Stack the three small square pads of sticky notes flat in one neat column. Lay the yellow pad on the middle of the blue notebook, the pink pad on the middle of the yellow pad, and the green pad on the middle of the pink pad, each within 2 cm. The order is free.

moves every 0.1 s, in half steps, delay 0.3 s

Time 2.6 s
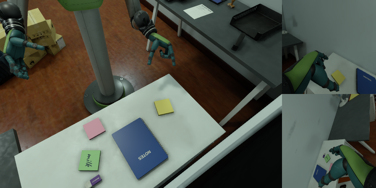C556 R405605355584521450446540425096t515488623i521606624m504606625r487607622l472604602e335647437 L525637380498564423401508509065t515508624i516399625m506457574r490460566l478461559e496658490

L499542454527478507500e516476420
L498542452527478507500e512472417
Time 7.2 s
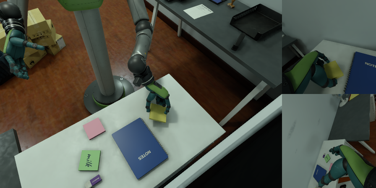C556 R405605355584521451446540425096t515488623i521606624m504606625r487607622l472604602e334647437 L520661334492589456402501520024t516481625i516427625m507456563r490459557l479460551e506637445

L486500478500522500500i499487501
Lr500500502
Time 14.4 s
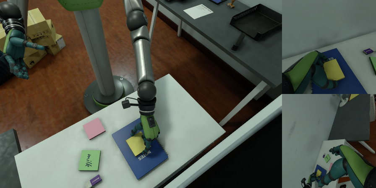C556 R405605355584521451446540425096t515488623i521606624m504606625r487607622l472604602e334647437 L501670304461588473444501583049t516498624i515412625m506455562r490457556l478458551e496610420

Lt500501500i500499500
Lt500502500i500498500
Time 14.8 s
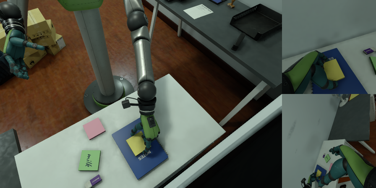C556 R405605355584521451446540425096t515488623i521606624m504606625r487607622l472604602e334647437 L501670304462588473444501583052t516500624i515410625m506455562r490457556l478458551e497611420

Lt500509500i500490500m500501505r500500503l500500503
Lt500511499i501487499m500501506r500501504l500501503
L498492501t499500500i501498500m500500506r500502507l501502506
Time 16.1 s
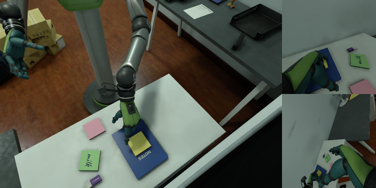C556 R405605355584521451447540425096t515488623i521606624m504606625r487607622l472604602e334647437 L477660315464590474445501583065t515507624i515399625m506456574r490460566l479461560e500626431

L426512534502502499500
L447512526
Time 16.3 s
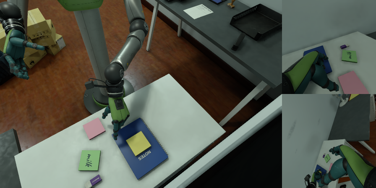C556 R405605355584521451446540425096t515488623i521606624m504606625r487607622l472604602e334647437 L466661319464590475446501584065t515507624i515399625m506456574r490460566l479461560e496630433

L469510515
L483508507
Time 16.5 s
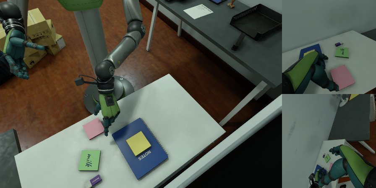C556 R405605355584521451446540425096t515488623i521606624m504606625r487607622l472604602e334647437 L458662323465590476446501584065t515507624i515399625m506456574r490460566l479461560e493633435

hold
hold
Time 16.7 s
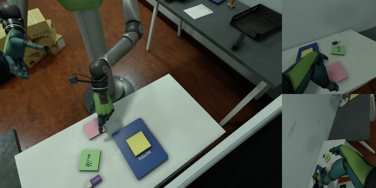C556 R405605355584521451446540425096t515488623i521606624m504606625r487607622l472604602e334647437 L454664325465590476446501584065t515507624i515399625m506456574r490460566l479461560e491634436

hold
L499514496
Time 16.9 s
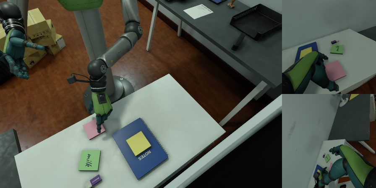C556 R405605355584521451446540425096t515488623i521606624m504606625r487607622l472604602e334647437 L453664325465590476446501584065t515507624i515399625m506456574r490460566l479461560e491634436

L496528491
L489538488
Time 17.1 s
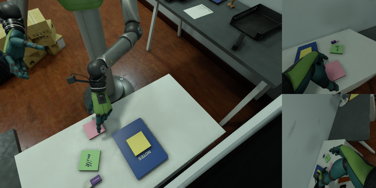C556 R405605355584521451446540425096t515488623i521606624m504606625r487607622l472604602e334647437 L453664325465590476446501584065t515507624i515399625m506456574r490460566l479461560e491634436

L489538488e485496493
L490532490500498500500e490496493
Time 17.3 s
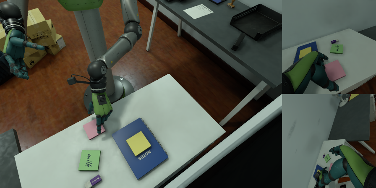C556 R405605355584521451446540425096t515488623i521606624m504606625r487607622l472604602e334647437 L453667324464590476446501584065t515507624i515399625m506456574r490460566l479461560e490634436

L493520493
L493510497
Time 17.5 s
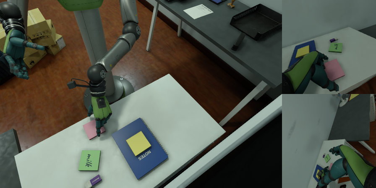C556 R405605355584521451446540425096t515488623i521606624m504606625r487607622l472604602e334647437 L451671323464590476446501584065t515507624i515399625m506456574r490460566l479461560e488634435

hold
L501504502
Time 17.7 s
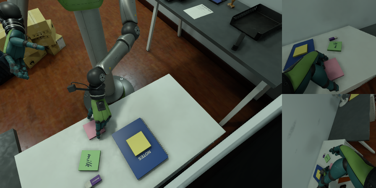C556 R405605355584521451446540425096t515488623i521606624m504606625r487607622l472604602e334647437 L450674322465590476446501584065t515507624i515399625m506456574r490460566l479461560e487634434

Lt501500501
Lt501495501i500502500
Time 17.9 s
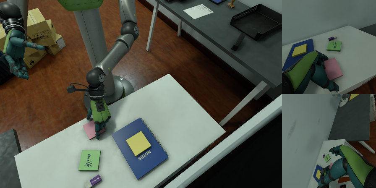C556 R405605355584521451446540425096t515488623i521606624m504606625r487607622l472604602e334647437 L450674322464590476446501584065t515508624i515399625m506456574r490460566l479461560e486633434

L503500500t500489500i500507500
L504498499t500487500i500511500
Lt499488500i500511500
Lt499497500i500503500
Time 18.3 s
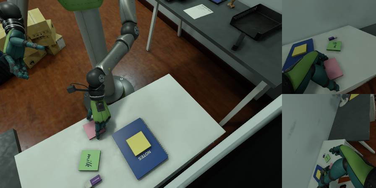C556 R405605355584521451446540425096t515488623i521606624m504606625r487607622l472604602e334647437 L450674322464590476446501584063t516507624i515401626m506456574r490460566l479461560e487634434

Lt499490501i500508501m500500498r500500498l500500498
Lt500483500i501515500m500500497r500500497l501500497
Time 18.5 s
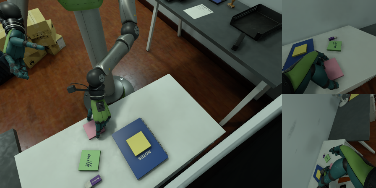C556 R405605355584521451446540425096t515488623i521606624m504606625r487607622l472604602e334647437 L451674322464590476446501584051t516498624i515408625m506456574r490460566l479461560e487633434

Lt500480500i501517500m500500497
Li501517500m500500497r500500497l501499497
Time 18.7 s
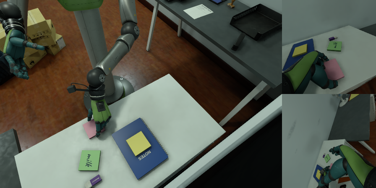C556 R405605355584521451446540425096t515488623i521606624m504606625r487607622l472604602e334647437 L451674322464590476446501584050t516498624i515409626m506456574r490460566l479461559e487633434

L500498500t500480499m500500497r500500497
L500484500m500500497l500500498
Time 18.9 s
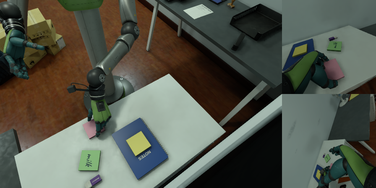C556 R405605355584521451446540425096t515488623i521606624m504606625r487607622l472604602e334647437 L451674322464590476446501584048t516497625i515411626m506456572r490460564l479461557e487633434

L502466499m500500497r500500497l500500498
L514446495
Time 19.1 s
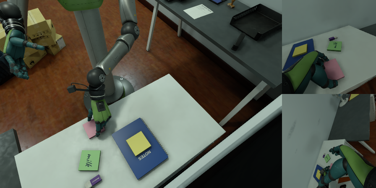C556 R405605355584521451446540425096t515488623i521606624m504606625r487607622l472604602e334647437 L451673322464590476446501584048t516496625i515410626m506456570r490460562l479460555e487633434

L529434489t501482499i501518499m500500497r500499497l500499498
L554446479
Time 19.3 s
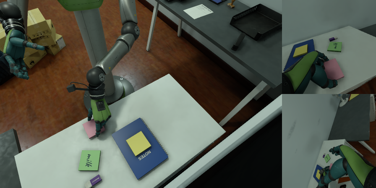C556 R405605355584521451446540425096t515488623i521606624m504606625r487607622l472604602e334647437 L451670322465590476446501584047t516495625i515410626m506456568r490460561l479460554e488633434

L578464471m500500497r500499498l500499498
L590484467
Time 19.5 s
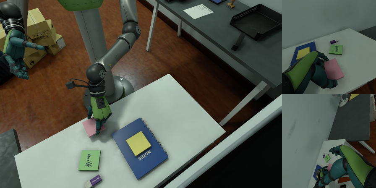C556 R405605355584521451447540425096t515488623i521606624m504606625r487607622l472604602e334647437 L454663321464590476446501584047t516495625i515410626m506456566r490460559l479460553e490631433

L592498466
L593502465m500499499r500499499l500499499
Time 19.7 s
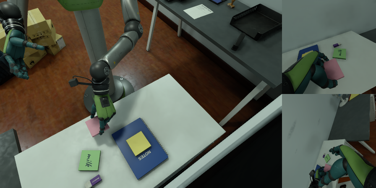C556 R405605355584521451446540425096t515488623i521606624m504606625r487607622l472604602e334647437 L462659318464590476446501584047t516496624i515410625m506456565r490459558l478459552e493629431

L596504466499498498500
L590506467
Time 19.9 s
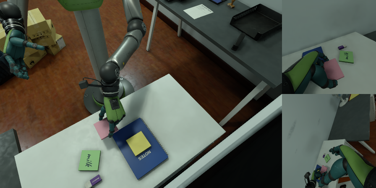C556 R405605355584521451446540425096t515488623i521606624m504606625r487607622l472604602e334647437 L472658315464590476446501584047t516496624i515410625m506456564r490459557l478459551e497626430

L581506469r499499499
L569508475
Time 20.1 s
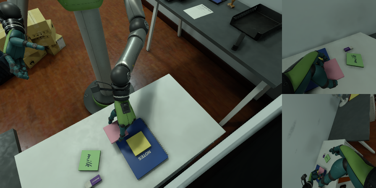C556 R406605355584521451446540425096t515488623i521606624m504606625r487607622l472604602e334647437 L483659311465590476446501584048t516496624i515410625m506455563r490458557l478458551e499622428

L549508482
L531508488
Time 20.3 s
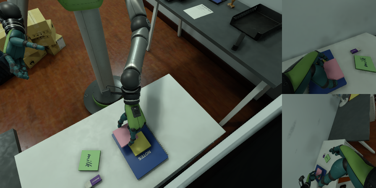C556 R405605355584521451446540425096t515488623i521606624m504606625r487607622l472604602e334647437 L492659307465590476445501584048t516496624i515410625m506455563r490458556l478458551e501618426

L517504493
L508502497
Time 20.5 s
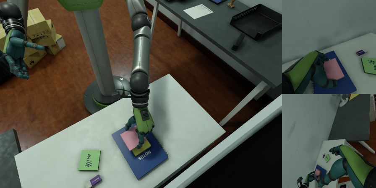C556 R406605355584521451446540425096t515488623i521606624m504606625r487607622l472604602e334647437 L498660306465590476445501584048t516496624i515410625m506455563r490458556l478458551e501615424

hold
hold
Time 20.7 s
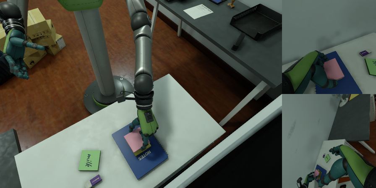C556 R405605355584521451446540425096t515488623i521606624m504606625r487607622l472604602e334647437 L500661305465590476445501584048t516496624i515410625m506455563r490458556l478458551e501614423

L502514499
L504528495502498499500
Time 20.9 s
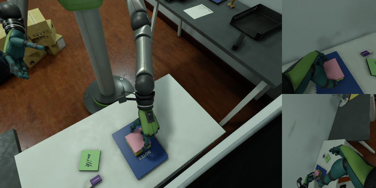C556 R406605355584521451446540425096t515488623i521606624m504606625r487607622l472604602e334647437 L500661305465590475445501584048t516496624i515410625m506455563r490458556l478458551e500613423

L504530495
L500524497
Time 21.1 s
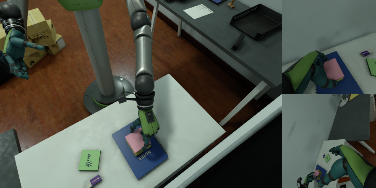C556 R405605355584521451446540425096t515488623i521606624m504606625r487607622l472604602e334647437 L500662305465590475445501584048t516496624i515410625m506455563r490458556l478458551e500613422

L501514502
L500504500
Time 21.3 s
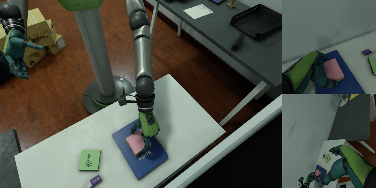C556 R405605355584521451446540425096t515488623i521606624m504606625r487607622l472604602e334647437 L501666304465591476444501583048t516496624i515410625m506455563r490458556l478458551e498611421

hold
hold
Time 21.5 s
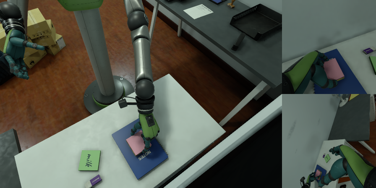C556 R406605355584521451446540425096t515488623i521606624m504606625r487607622l472604602e334647437 L501667304465591476444501583048t516496624i515410625m506455563r490458556l478458551e497611420

L500504500t501486500i500513500
Lt500495500i500504500
